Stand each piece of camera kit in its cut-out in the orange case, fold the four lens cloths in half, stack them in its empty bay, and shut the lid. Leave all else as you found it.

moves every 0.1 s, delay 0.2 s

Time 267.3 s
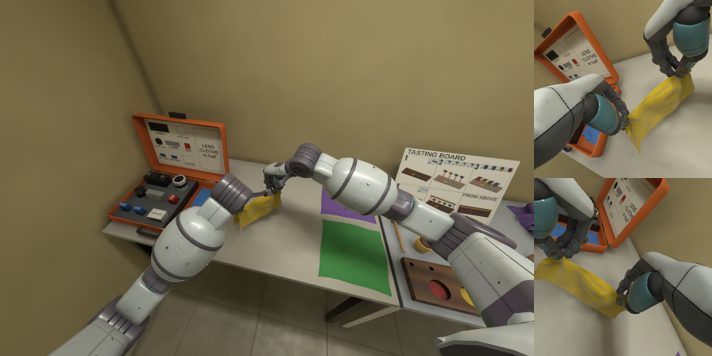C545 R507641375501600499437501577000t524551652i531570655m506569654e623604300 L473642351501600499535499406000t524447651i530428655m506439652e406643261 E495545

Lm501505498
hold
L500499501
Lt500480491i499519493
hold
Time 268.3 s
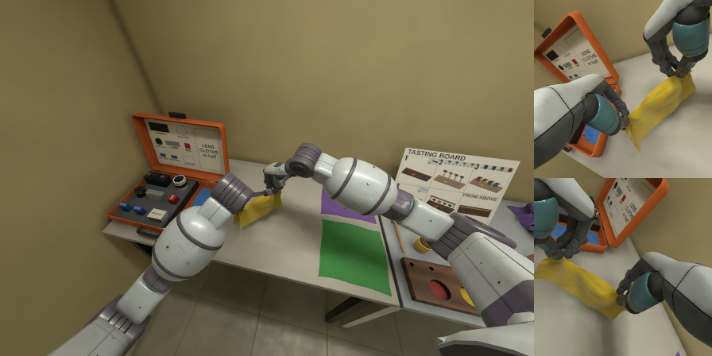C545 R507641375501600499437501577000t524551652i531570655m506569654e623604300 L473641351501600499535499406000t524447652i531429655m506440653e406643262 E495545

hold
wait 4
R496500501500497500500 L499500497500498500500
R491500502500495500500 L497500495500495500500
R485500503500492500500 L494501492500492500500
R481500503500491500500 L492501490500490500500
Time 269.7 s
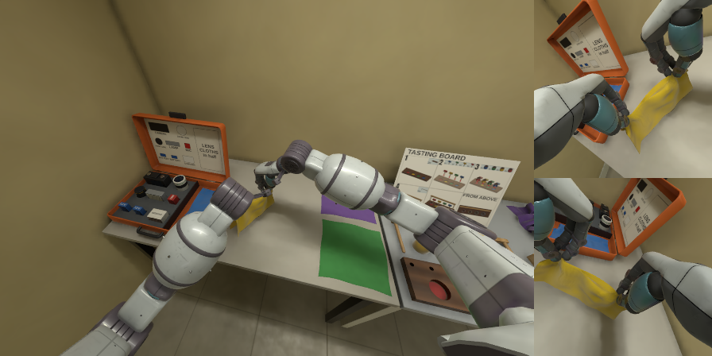C545 R497642377501600499423501564000t524551652i531570655m506569654e615604307 L470642346502600500552499414000t524447652i531429655m506440653e417650254 E495545

R469504507500488500500 L487504495500487501500e542513480
R467503509500489500500 L486505498500488501500e533508486
R468505509500489500500 L486505500500489501500e525504490
R469505509500490500500 L487506501500489501500e521503493
R470504509500490501500 L486504502500489501500e516502496
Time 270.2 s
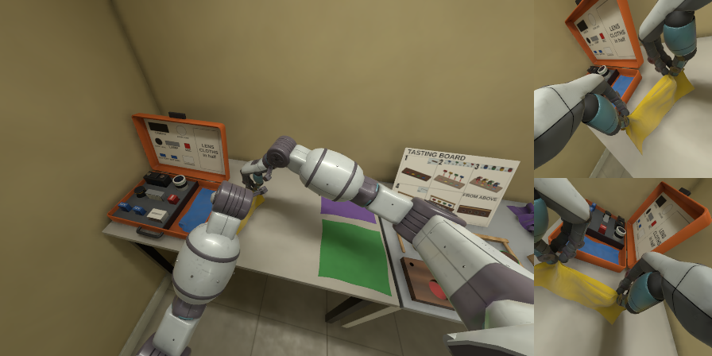C545 R482643380501600499412501547000t523551652i531570655m506569654e602604315 L464643343501600499568499427000t524447652i531429655m506440653e438657243 E495545

R469504508500491501500 L485505502500490501500e511501497
R469506507501493500500 L482505503500492501500
R469505507501495500500 L479505505500494500500
R469506507500496500500 L475506506500496500500
R469505508500497500500 L473506506
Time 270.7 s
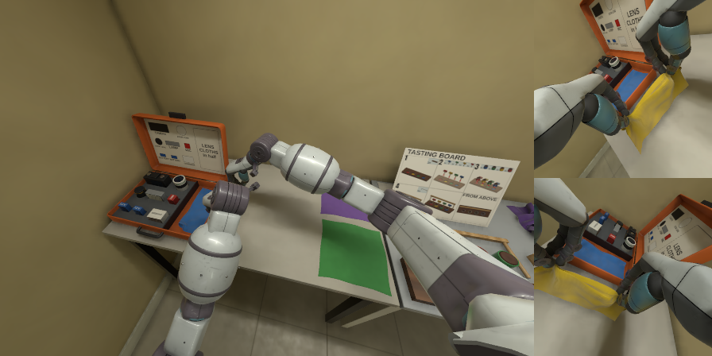C545 R466646384501600500406501533000t523551652i531569655m506569654e586604322 L456646344501600499579499439000t524447652i531429655m506440653e442658241 E495545

R469505507 L471506506500499501500
R469506507 L470505507
R469506507e472498507 L469505507e482499498
R469506507 L469506507e482499498
R469506507 L469506507e483499497
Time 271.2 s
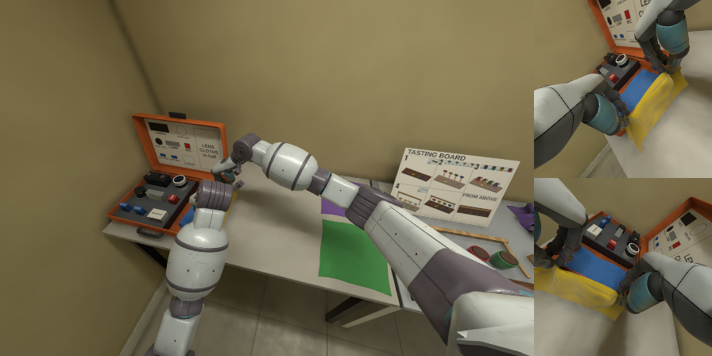C545 R450649388501600499405501530000t523551652i531569655m506569654e571604326 L441649348500600499581499442000t524447652i531429655m506440653e436657241 E495545

R470506506 L470506507e485498497
R476504506 L475504505e487498498
R482503504 L482503503e491499498
R490503502 L490502502e495500499
R495500501 L495501502e497500499
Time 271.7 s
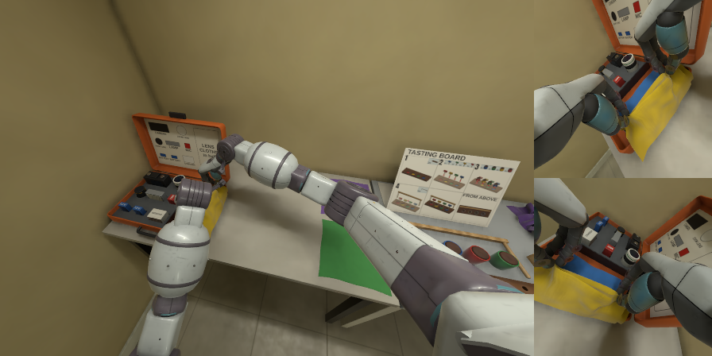C545 R436652391501600499405502530000t523551652i531569655m506569654e557603328 L427652351501600499581499442000t524447652i531429655m506440653e429657240 E495545

R499499501 Le498499500
hold
hold
hold
hold
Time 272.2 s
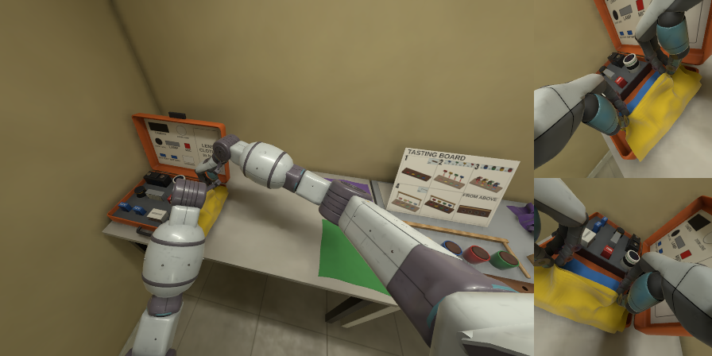C545 R434652391501600500405501530000t523551652i531569655m506569654e556603328 L425652351500600499581499442000t524447652i531429655m506440653e428656240 E495545

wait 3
R498502501 L498502500
R496504501500501500500 L496504501
R493507502500502500500 L493507502
R491508503500502500500 L491508503500501499500
R490510504500502500500 L490510503
R489511504501503500500 L489511504500502500500e483498494
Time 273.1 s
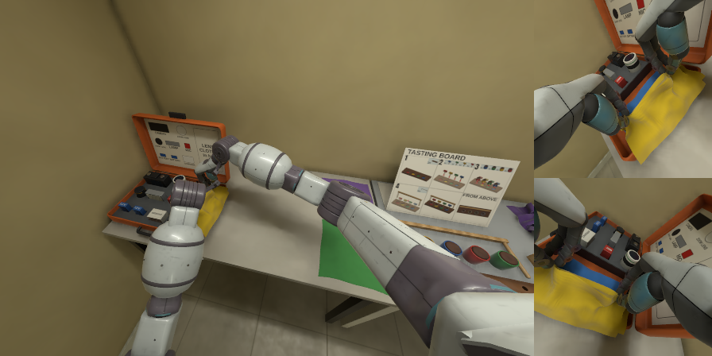C545 R432654392501600499405501532000t523551652i531569655m506569654e553603328 L423654352500600499581499442000t524447652i531429655m506440653e427656239 E495545

R488512503501503500500 L488512504e480497494
R488511503500503500500 L487511504501502500500
R488511503 L488511503
R488511503 L488511503
R487511503 L487510503
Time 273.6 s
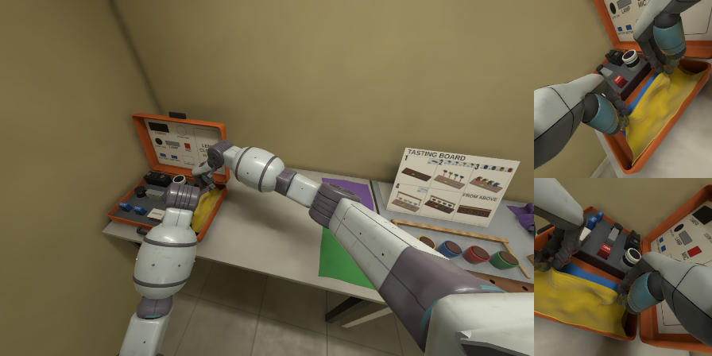C545 R426660394501600499407501536000t523551652i531569655m506569654e546605327 L417660354501600499579499439000t524447652i531429655m506440653e420656236 E495545

R488511503 L487510503
R487511502 L487511503
R488511502 L487511503
R489510502 L489510502
R491510502 L491509501
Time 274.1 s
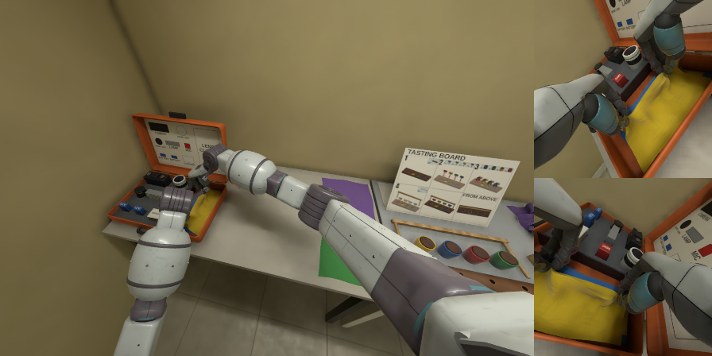C545 R420665395501600499407501536000t523551652i531569655m506569654e538605326 L411665355501600500579499439000t524447652i531429655m506440653e418655234 E495545

R493508501 L493508501
R496506501 L495506501
R498503501
L499502500
hold
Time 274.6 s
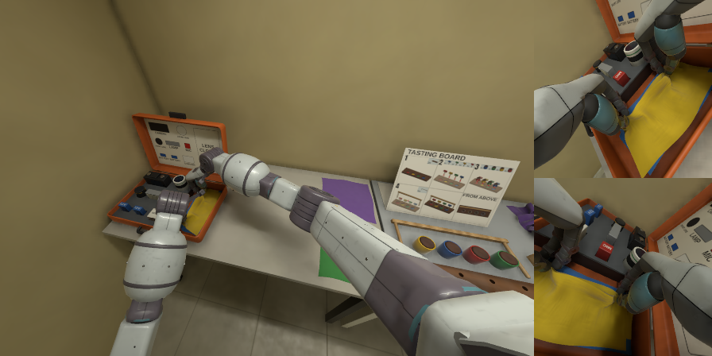C545 R416669396501600499407501536000t523551652i531569655m506569654e533605325 L407669356501600500579499439000t524447652i531429655m506440653e417655233 E495545

hold
hold
R501499500 L501498500
R502497500t500514494i498488494m500495497 L503497500t500487495i499513495m500500499
R503496500t499500499i498498498m500502499 L504496500t498501499i499503498m500491501
R503496500t498490501i499506499m500506500 L504496499t498512501i499496499m500487501
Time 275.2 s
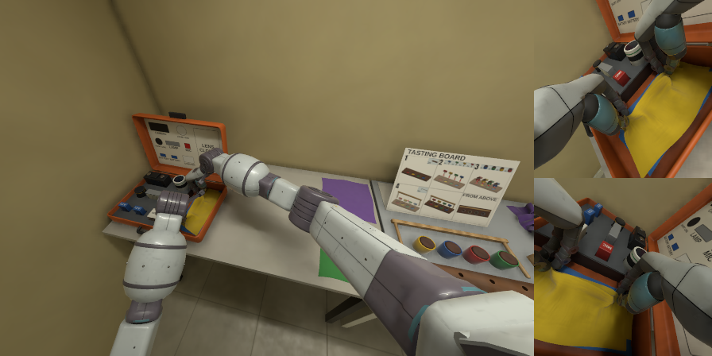C545 R416669396501600499407501536000t523551652i531569655m506569654e534605325 L407669356501600500579499439000t524447652i531429655m506440653e417655233 E495545

Rt499488502i500507501m500506501 Lt498514502i499495500m500485502
R501498500t499488502i500507501m500506501 L501498500t499513502i500494501
Rt500495501i500503501m500502501 Lt499505501i500497501m500496501
Rt500499500 L500500500t500501500
Ri500499500m500499500 Lt500499500
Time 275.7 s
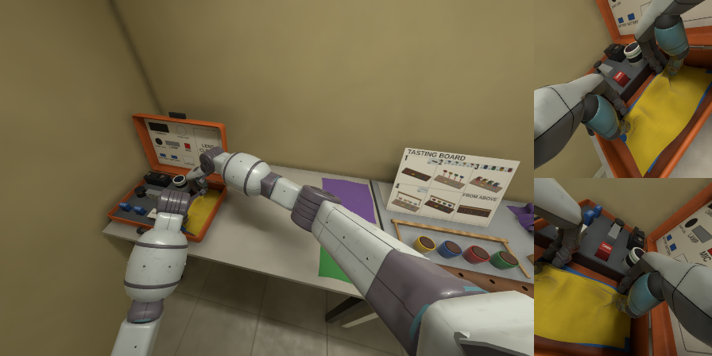C545 R417668396501600499407501536017t521539653i530577655m505577655e535605325 L408668356501600500579499439017t521461653i530424655m506423655e417655233 E495545

hold
hold
R500497500t500497500i500503500m500503500 L500496500t500503500i500497500m500496500
R500492499t500494500i500506500m500506500 L501492500t500506500i500495500m500494500
R501486499 L501486500i500495500e496498507
R501483499 L501483500e495498509
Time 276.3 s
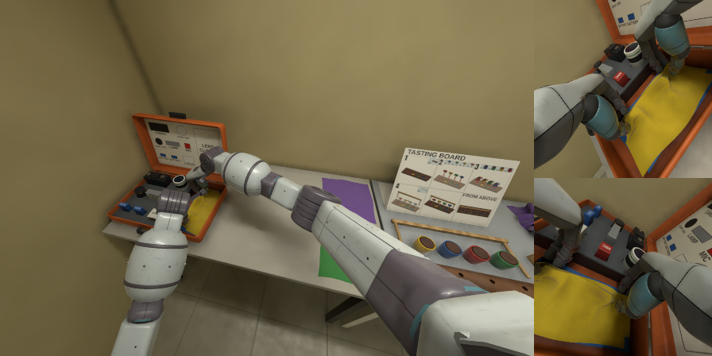C545 R417667396501600499407501536019t521538653i530577655m506578655e535604325 L408667356501600500579499439020t521462653i530422655m506422655e418655234 E495545

R501480500 L501480500e496497510
R501477500 L502478500
R501477500 L501478500
R501482498 L501482499
R501487499e505494505 L501486499
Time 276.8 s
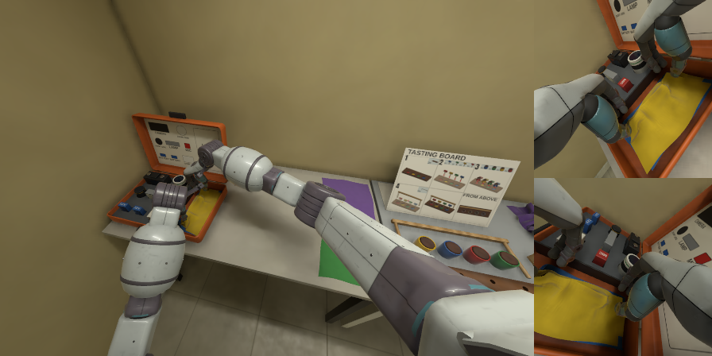C545 R418657396501600500407501536028t521534653i530582655m506582655e538601328 L409657356501600500579499439028t521466653i530418655m506418655e416654238 E495545

R500490500 L501489500
R501495500 L500494501
R500497500 L500497500
R500498500
hold
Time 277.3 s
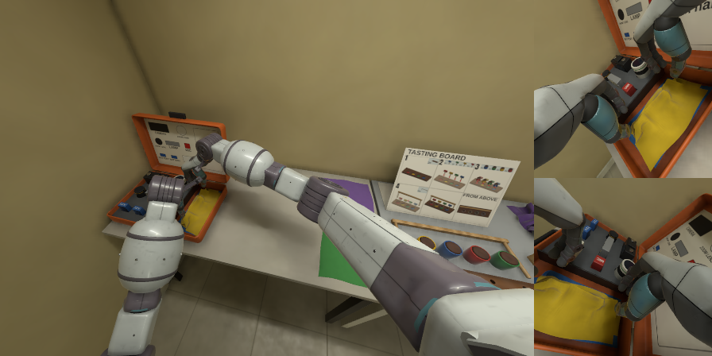C545 R418651395501600500407501536028t521534653i530582655m506582655e539599329 L409651355501600500579499439028t521466653i530418655m506418655e416653241 E495545

hold
hold
R508499498t500499500i500501500m500501500 L507499499t500501500i500499500m500499500
R517497496500501500500t500496500i500505500m500504500 L514498497t500505500i500495500m500495500
R528496493t500492500i500508500m500508500 L525496494500501500500t500508500i500492500m500492500
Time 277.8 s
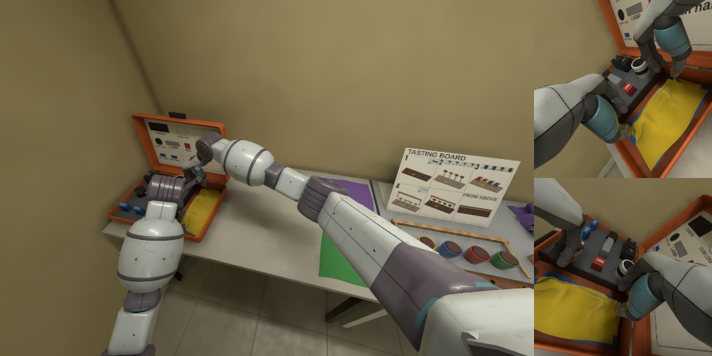C545 R420651394501600499407501536029t521533653i530582655m505583655e541600329 L411651355501600500579499439029t521467653i530417655m506417655e417653240 E495545

R536494491500501501500t500490500i500510500m500510500 L533494492499502500500t500511500i500490500m500490500
R544494489500501500500t500489500i500510500m500511500 L538493490499502500500t500511500i500490500m500490500e513503500
R548493488500501500500 L541493489500502500500e514503501
R549493487499501500500 L543493489500502500500e516503501
R549494486499502500500 L543494489499503500500
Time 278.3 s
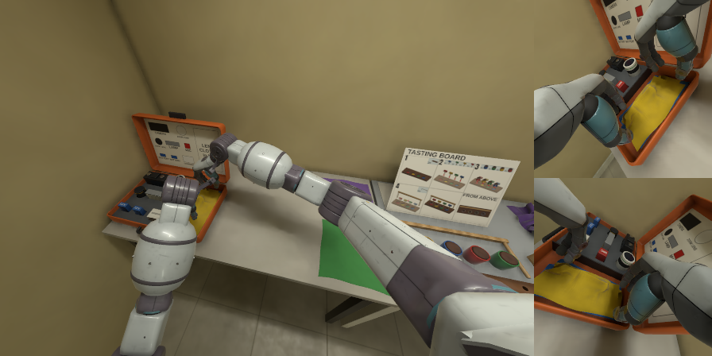C545 R437648390501600501408500538054t521521653i530595655m505596655e561604327 L426648351501600500578499437055t521480653i530405655m506404655e422655241 E495545

R550493487 L542492490499503500500
R550493487499503499500e549498489 L542494490499504500500
R550496487499504499500 L540495491500505500500
R549496487499506500500 L538496492500506500500
R549498486499507500500 L536498492500508500500
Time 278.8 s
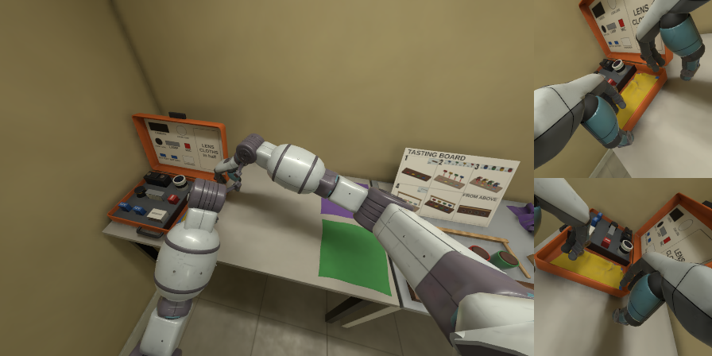C545 R462645384501600500410501543056t521520653i530596655m505597655e586605321 L447645346500600500573500432057t521481653i530404655m506403655e431657242 E495545

R549498486499508500500 L534498494499510500500e507501501
R550498487499510500500 L533499496499511499500e505500502
R549500486499511499500 L532499497500512499500e504500502
R549501486500512499500 L532501497500513499500
R549502484500513500500 L531501498500514500500
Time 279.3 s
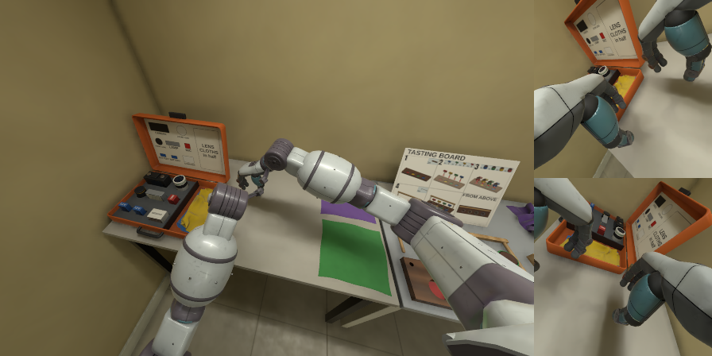C545 R488644377500600500417500556056t521520653i530596655m505597655e609605310 L465644343500600499561499421057t521481653i530404655m506403655e436657242 E495545

R549500484500513500500 L530501500500514500500
R548501483499514500500e539491470 L531502500500514500500
R548502483499514499500 L532502501500515499500
R548503483500514499500 L533502502500515499500
R547503482500514500500 L533502502500515499500e503499508
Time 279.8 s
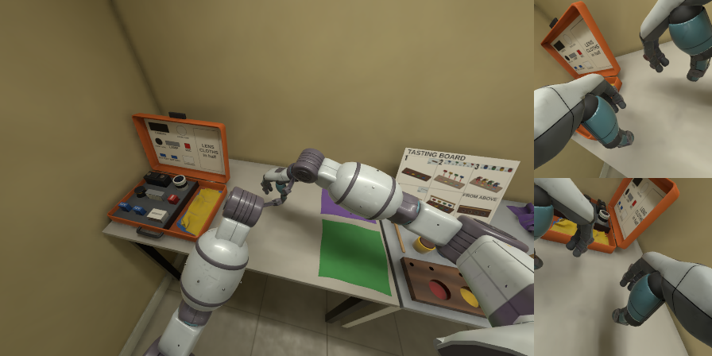C545 R512644369500600500433500574056t521520653i530596655m505597655e630602294 L481645343500600499539500408057t521481653i530404655m506403655e438657243 E495545

R547502481500514500500 L534502501500515500500e503499509
R547502479499513500500 L535503500500514500500e505499508
R546503479499513500500 L537504499500514499500e508498506
R546505478500513500500 L538504498500513499500e509499505
R546505477500512499500 L539504497500513499500e510499505
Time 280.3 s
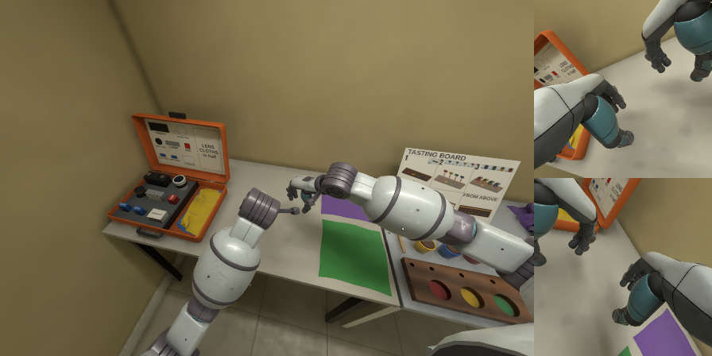C545 R536646358500600499453500588056t521520653i530596655m505597655e648595276 L499646343499600499514499401057t521481653i530404655m506403655e440656247 E495545

R545506476500512499500 L539506495500512500500e511499504
R544506475500511500500 L540507494500512500500e512499503
R543508474499511500500 L541508492500511499500e513500502
R544508474499510500500 L541508491500511499500
R543509474500510500500 L541509490500510499500
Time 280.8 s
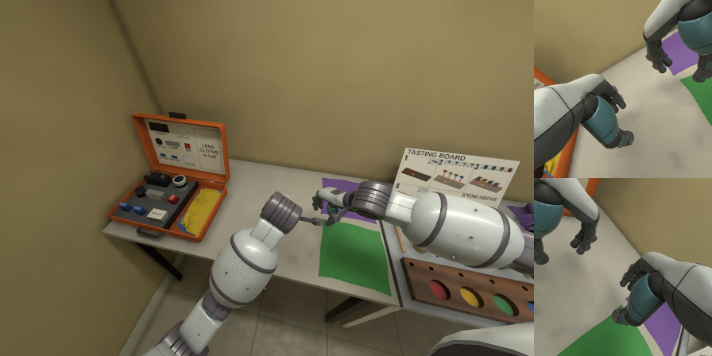C545 R559649346500600500473500596056t521520653i530596655m505597655e663578258 L519649341499600499493499400057t521481653i530404655m506403655e446656249 E495545

R543508474500510500500 L542508489500510499500
R542508473500510500500 L542509488500510499500
R543509473500510499500 L543509489500510500500
R542509473500509500500 L544509489501510500500e507495514
R542510473499509500500 L544510489501510499500e500493522
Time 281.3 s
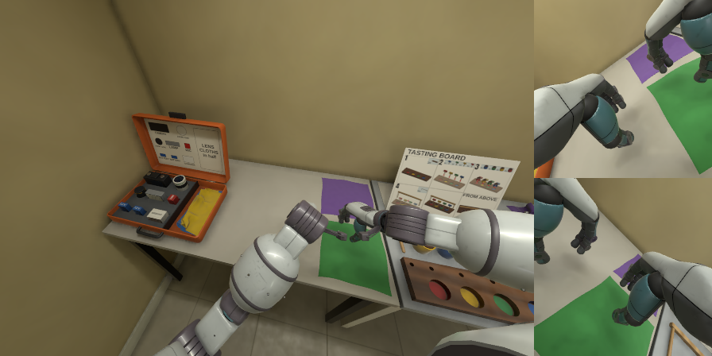C545 R581653333500600500490500600056t521520653i530596655m505597655e671553245 L540653335499600499475499403057t521481653i530404655m506403655e455656250 E495545

R542512473499510500500 L543512490500510499500e496491527
R540516474500510500500 L541516490499509499500e500491524
R534524478500508500500 L535523491500508499500e502495513
R526532483500506500500 L527531493500506499500e502500499
R513533490 L516533495e499504492
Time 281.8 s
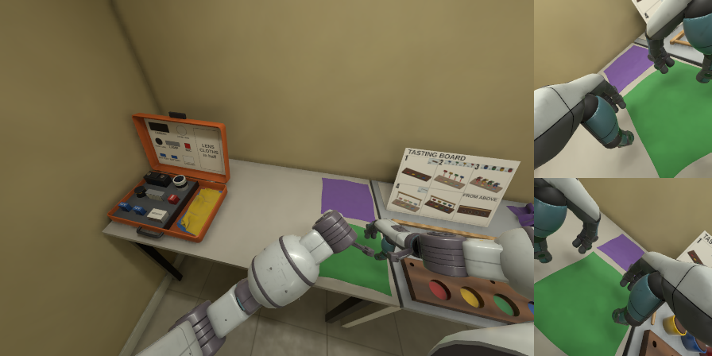C545 R603663319500600500507500600057t521520653i530596655m505597655e673532241 L563663329499600500459500409057t521481653i530404655m506403655e456652261 E495545

R505527497500502499500 L506527499
R500519500 L499520500
R499510500 L498511501500500499500
R500503500
hold
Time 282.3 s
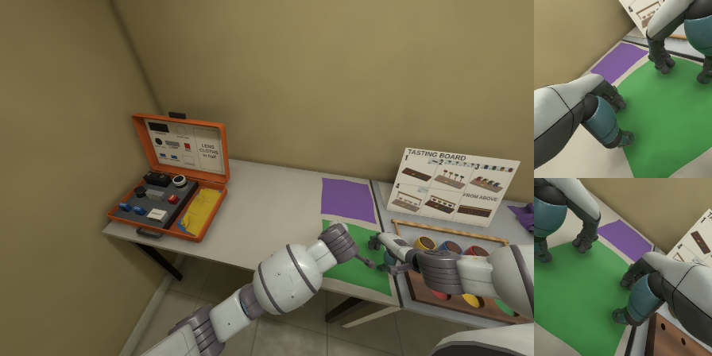C545 R605672317500600500510500599057t521520653i530596655m505597655e673540241 L566673328500600500457500410057t521481653i530404655m506403655e455653258 E495545

R500501500
hold
hold
R500501500 L499502500
R500504500 L499505500
R500506500 L500508500
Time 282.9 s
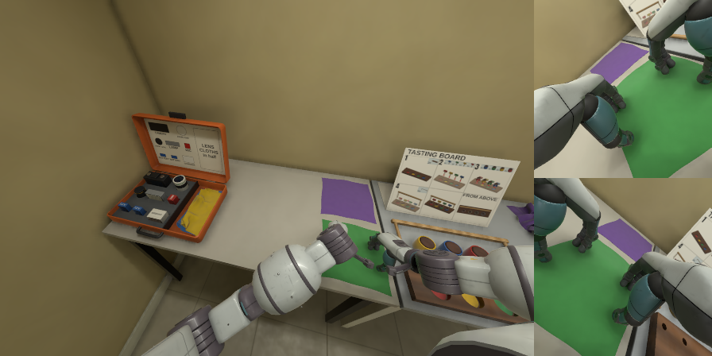C545 R605673317500600500510500599057t521520653i530596655m505597655e673541241 L566673328500600500457500410057t521481653i530404655m506403655e455653257 E495545

R500507500 L501508500
R500506500 L500508500i500499500
R501507500 Lt501499500
Rt501500500 L500507500
Ri500501500m501500500
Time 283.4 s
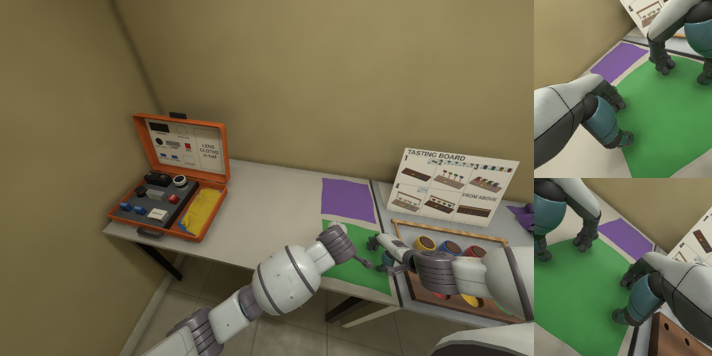C545 R605675318501600500510500599057t521520653i530596655m505597655e673543242 L566674329501600500457501410057t521481653i529404655m506403655e455653258 E495545

Li501499500
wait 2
R501506500t501503501i500496500m500496500 L500506501t501497500i500503500m500504499
R500505500t501505500i500495500m500495500 L500505501t501495500i500504500m500505499
R500504500 Lm500505500
Ri500499500m500495500 L500504501i500505500m500504500
R501503500t500504500m500496500 Lt501500500m500504500
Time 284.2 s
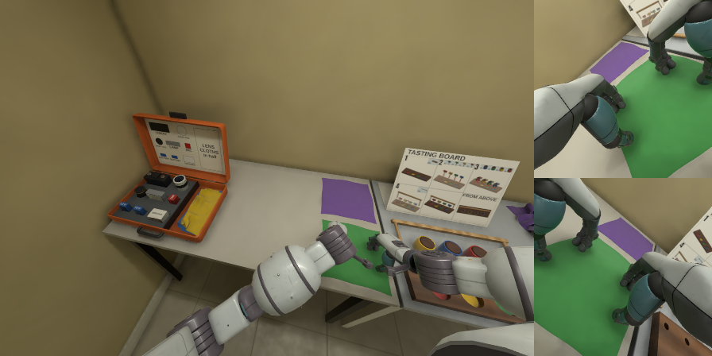C545 R605675318500600500510500599054t521520653i530596655m506593654e673543242 L566674328501600500457500410055t521481653i529403654m506406654e455653257 E495545

Lm500505500
Rt500505500m500498500 Lt501495500i500503500m500501500
Lt502484498i500509499m500502499
R501504500t500505500 Lt502473495i500516497m500505498
Rt500501500 L500505500t503471494i500519497m500507498
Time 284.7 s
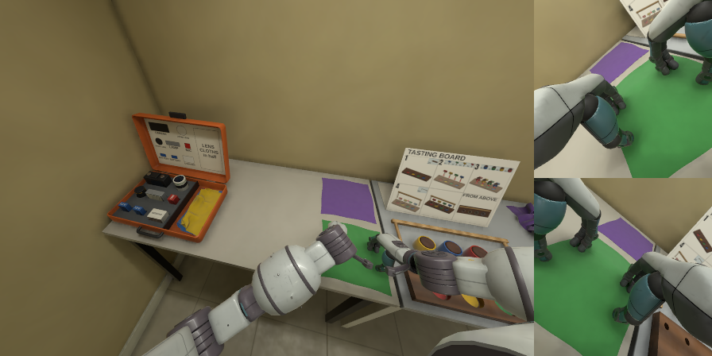C545 R605675318500600500510500599050t521522653i530597655m506589655e673543242 L566674329500600500457500410045t521475653i530408654m506411654e455653257 E495545

Rt501511498i500492499m500496499 Lt502480496i500516497m500508499
Rt502521496i500486498m500493498 L500504500t499514504i500495502m500497502
R500500500500500500500t502529493i500481496m500491497 L500500500500500500500t497522506i500490503
R500500499t502523495i500482497m500492498 Lt497525505i500487503m500493502
Rt501514497i500488498m500492499 Li501489502
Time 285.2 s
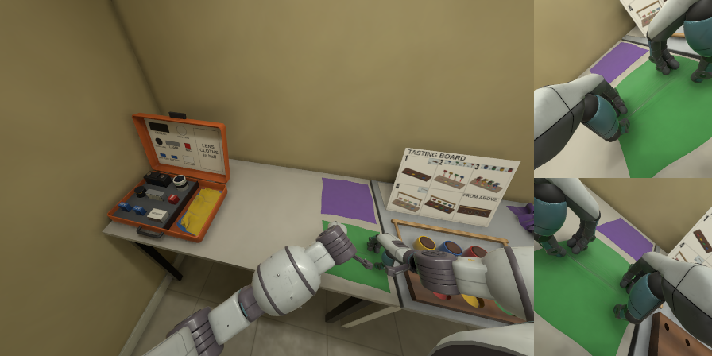C545 R605675318500600500510500599024t523540650i530586653m506583653e673543241 L566674328501600501457501410027t522464652i530417654m506415654e454653257 E495545

Rt500508499i500493499m500493500 Lt499511501
Rt500506499i500494499m500493500 L500503500
Rt500506499i500494499m500493499
Rt500500501i500498501m500496500 Lt500505500i500498500
Rt499495503i500501502m500498501 Lt500504500i500499500
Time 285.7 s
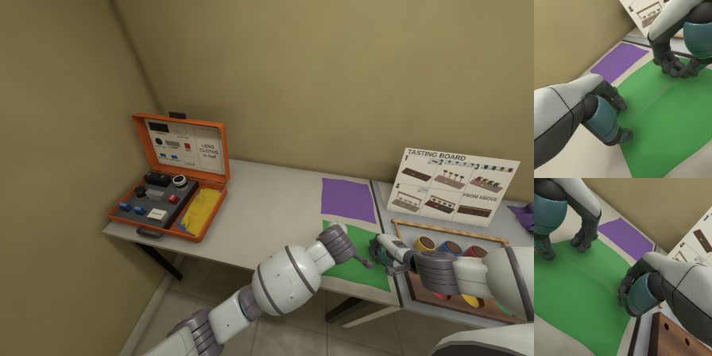C545 R605675318500600500510500600000t524556647i530571651m506571652e673542241 L566674329501600500457501410045t521475654i530409655m506411655e455653257 E495545

Rt499493503i500502501 Lt500503500i499500500
Rt499493503i500502501m500500501 Lt500502500
Rt499487504i500505502m500507502 Lt501501500i500501500
Rt499486503i500507502m500511502 Lt501500500
Rt499485502i500510501m500513501 Li500502499
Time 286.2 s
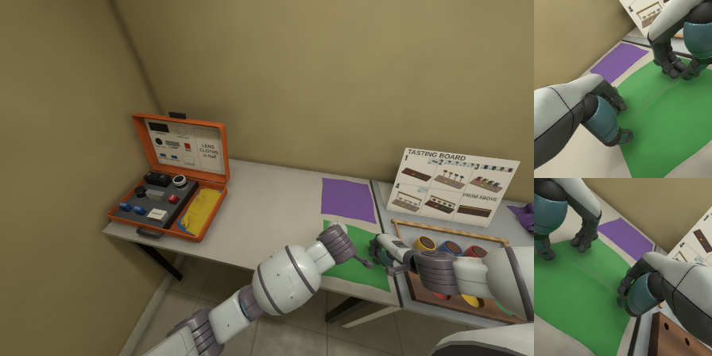C545 R605675318500600500510500600005t522547651i530574653m506571653e673542241 L566674329501600501457501410046t520476653i530409655m506411655e455653257 E495545

Rt500487500i500511500m500512500 Lt501499500
Rt500488500i500511500m500509500 Lt501498500i500503499
Rt500491500i500509500m500505500
Rt500493500i500502500 Lt501498500
Lt501497500
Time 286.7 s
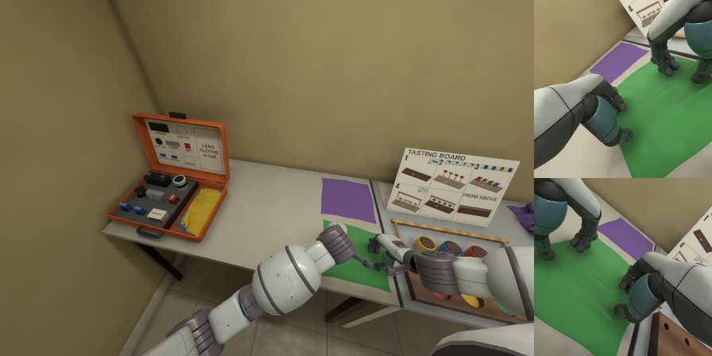C545 R605675318500600500510500599040t522528653i530590654m506588654e673542241 L566674329501600500457500410043t521475653i530412654m506411655e455653257 E495545

hold
Rt499499500 Lt502497500
Rt500502500 Lt502496500
Rt500503500
R500499500t500503500 L500501500t502496500
R500493500 L500498501t502495500
R500488501 L501495501500501500500
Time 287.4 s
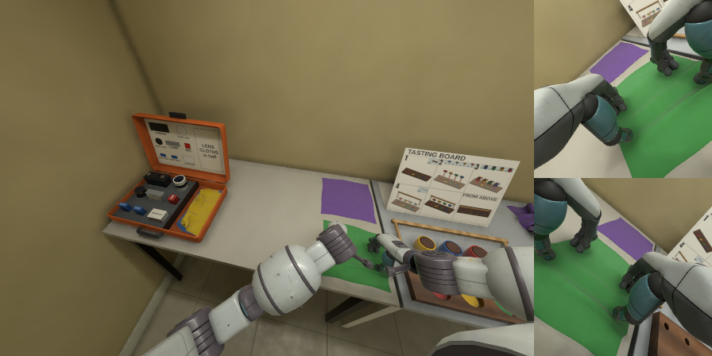C545 R605674317500600500510500600042t522526653i530589654m506588654e673542241 L566674328500600500457500410042t521473654i530412654m506411655e455653257 E495545

R500489501 L501493500t500498500
R500494500 L500495499t499501500
Lt499502500
Lt499502500
hold
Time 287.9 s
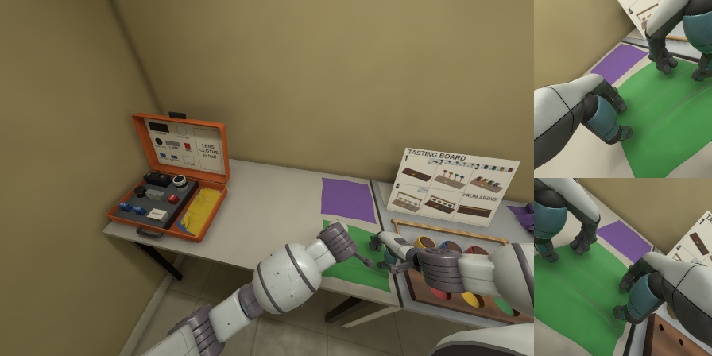C545 R605670318500600500510500599041t522527653i530589654m506588654e673538241 L566672328500600500456500410039t522471654i530412654m506411655e455653258 E495545

L500500500
Rt500499500i500501500m500502500 Lt500501500i500500501
Rt500495500i500505500m500506500 L500500501t500505500i500496501m500497500
R500500500500501500500t500492500i500508500m500509500 Lt500508500i500493500m500493500
R500501501t500491500i500509500m500509500 L501500503500501500500t500510500i500490500m500490500
R500501502500501500500 L501500504500502500500
R500502503500501500500 L501501505
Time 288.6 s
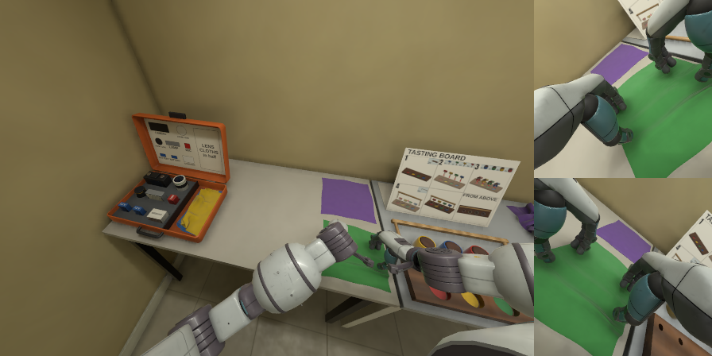C545 R605670318500600500511500599056t521520653i530596654m506597654e673539241 L566672329500600500456500410053t522479654i530405655m506405655e455653258 E495545

R500504502500501500500 L500503503
R500505501500501500500 L500504502
R500504501 L500504501
R500502501
R500502500 L500501500500501500500
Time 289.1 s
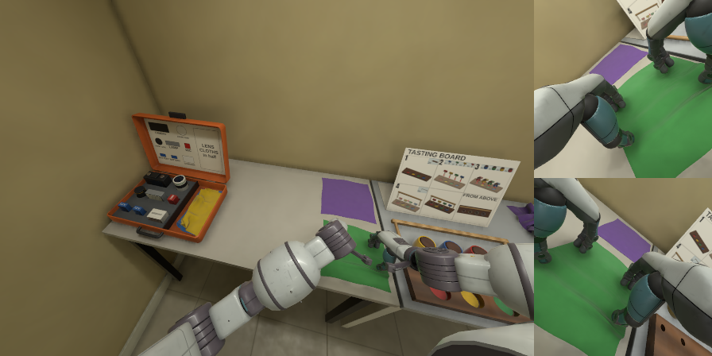C545 R605672319500600500512500599061t521517653i530599654m506599654e673541241 L566673331500600500455500411061t521483654i530401655m506401655e455652259 E495545

L500501500
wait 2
L500500500
hold
L500501500
R500502500 L500503500
R500504500 L500505500
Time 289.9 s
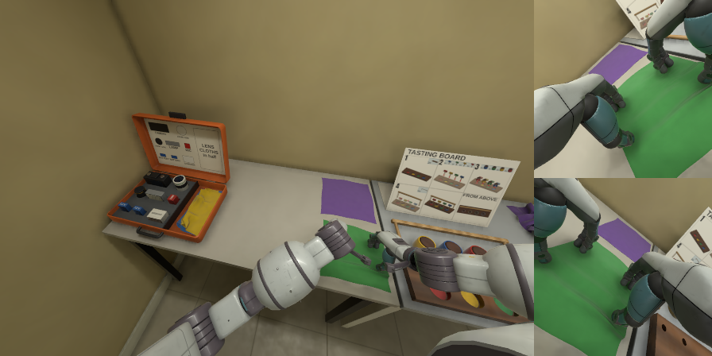C545 R605673319500600500512500599061t521517653i530599654m506599654e673542241 L566673331500600500454500411061t521483654i530401655m506401655e455652259 E495545

R500506500 L500505500
R500506500 L500506500
R500505500
R500505500 Li500499500
R500505501 Lt500501500
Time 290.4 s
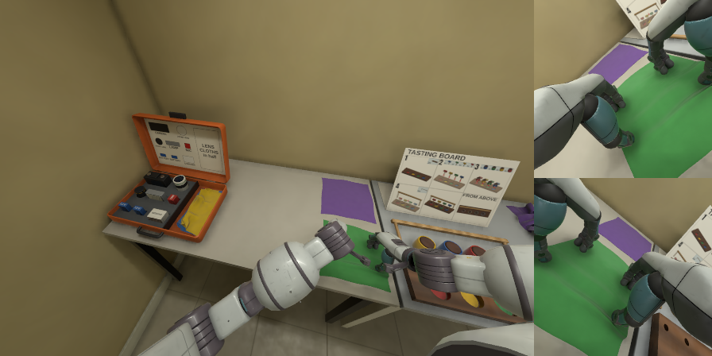C545 R605675319500600500512500599061t521517653i530599654m506599654e673544242 L567674331501600500454501411061t521483654i530402655m506401655e455653259 E495545

hold
Rt500500501 L500505500i500499500
R501505500i500501501 Lt500501500
Li500499500
hold
